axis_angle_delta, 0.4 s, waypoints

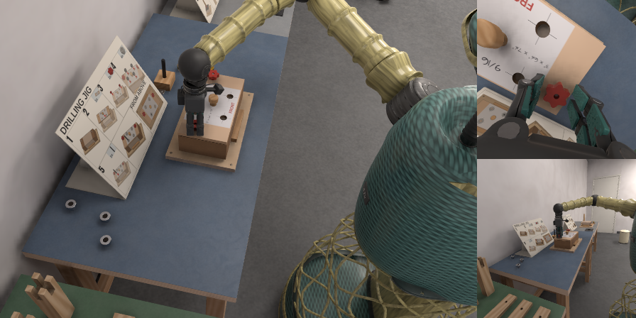R 683 -245 134, 0 0 -100, -13 99 0, 54. Base. Camera 560 636 1115, -2 -61 -79, -99 -7 7

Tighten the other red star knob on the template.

position: 0.0 0.0 0.0; gripper: 1.2
